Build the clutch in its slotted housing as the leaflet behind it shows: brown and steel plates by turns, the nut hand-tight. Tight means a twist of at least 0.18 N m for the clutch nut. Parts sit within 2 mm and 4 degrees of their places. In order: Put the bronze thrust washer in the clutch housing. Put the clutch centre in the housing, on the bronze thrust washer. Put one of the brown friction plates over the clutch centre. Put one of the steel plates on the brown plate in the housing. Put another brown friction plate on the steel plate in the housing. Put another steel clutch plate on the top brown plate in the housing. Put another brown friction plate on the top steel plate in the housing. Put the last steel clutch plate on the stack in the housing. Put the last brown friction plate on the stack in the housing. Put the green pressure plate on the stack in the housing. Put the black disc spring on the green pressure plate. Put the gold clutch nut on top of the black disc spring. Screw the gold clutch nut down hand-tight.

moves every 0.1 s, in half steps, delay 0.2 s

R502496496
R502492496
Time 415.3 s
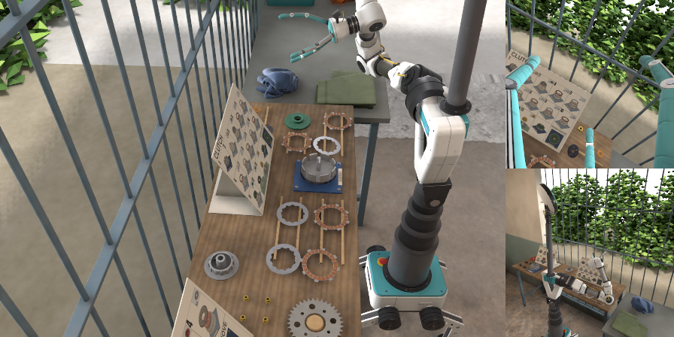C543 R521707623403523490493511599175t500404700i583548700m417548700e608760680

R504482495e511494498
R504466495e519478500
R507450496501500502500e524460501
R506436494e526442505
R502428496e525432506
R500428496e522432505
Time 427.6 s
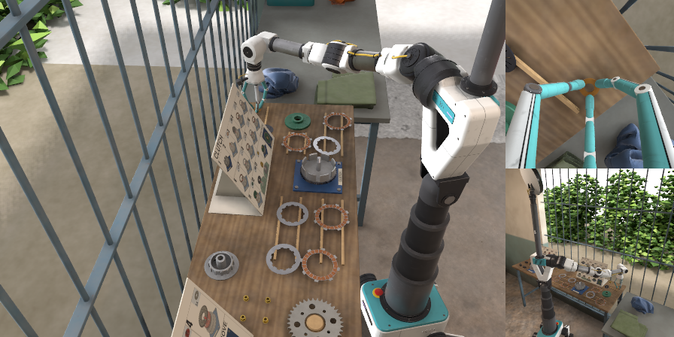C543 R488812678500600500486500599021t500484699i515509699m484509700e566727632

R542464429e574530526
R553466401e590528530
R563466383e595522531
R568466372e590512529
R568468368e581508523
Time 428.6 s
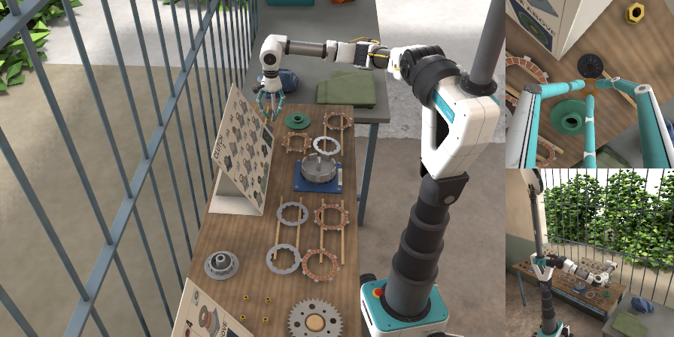C543 R507799641499600501487499599021t500484699i515509699m484509700e598733642

R566468373e529486510
R566466373e523472515
R567468370e514470514
R565468371e505470513
R566468373e493456515
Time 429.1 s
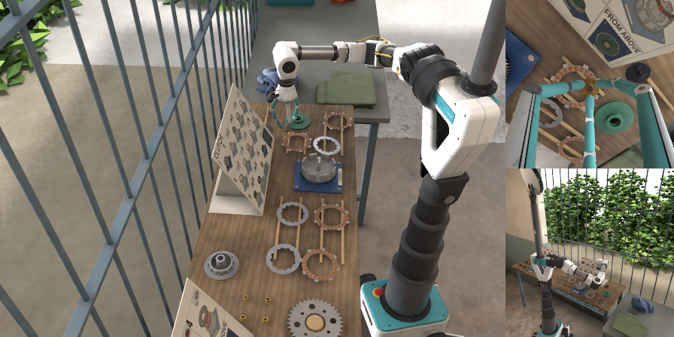C543 R520794616499600501487499599021t500484699i515509699m484509700e604730644

R565468371e483460513
R566468373e475470507
R565470376e467490497
R560474381e460492496
R551482396e457492495
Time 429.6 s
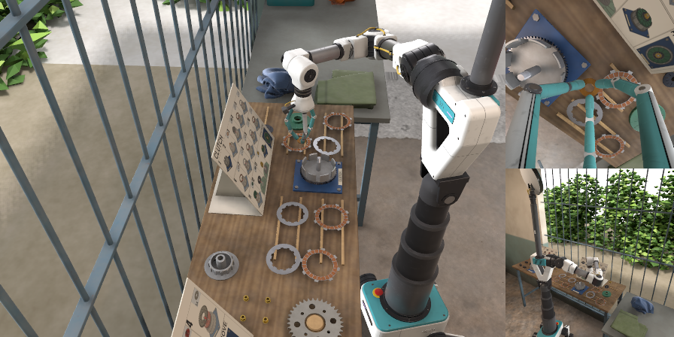C543 R533788590499600501487499599021t500484699i515509699m484509700e600723646

R542490412e462506491
R533500434
R525506452
R515506471
hold
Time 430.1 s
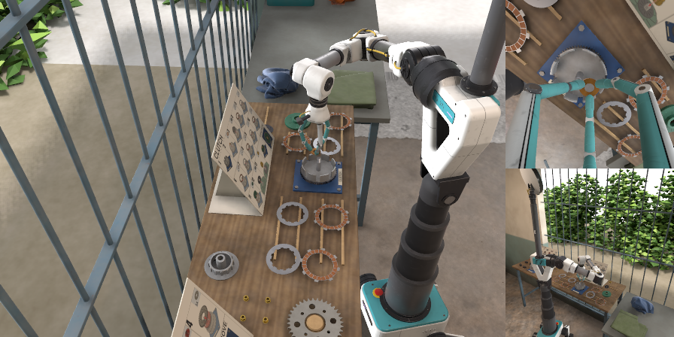C543 R542785572500600501487499599021t500484699i515509699m484509700e592726643

hold
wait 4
R502496495
R504496494
hold
hold
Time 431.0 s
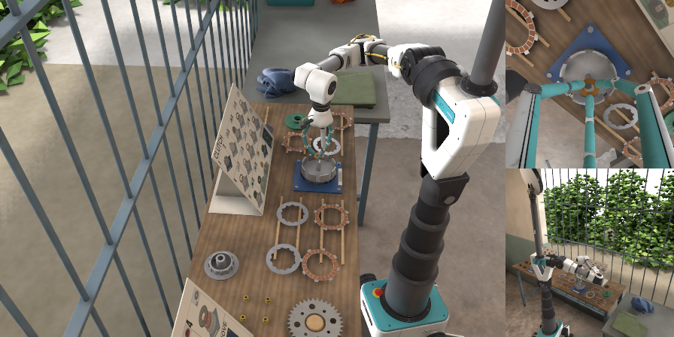C543 R543786570500600500487500599021t500484699i515509699m484509700e591728642

hold
R503504497499500503500
R505510496500500504500
R505516496
R505522496501500504500
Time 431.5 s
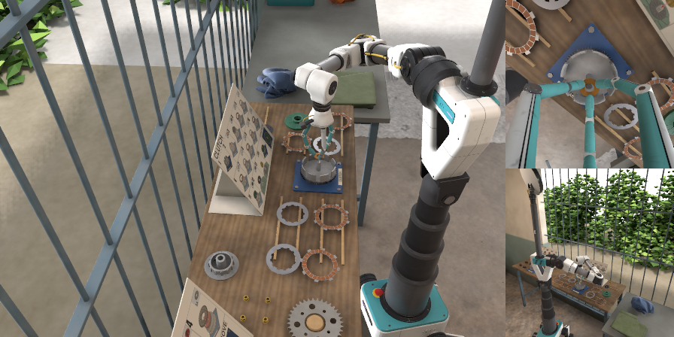C543 R543787570499600500487500599021t500484699i515509699m484509700e592727643

R502530495
R500538496
R501544497
R501548497
R503548497
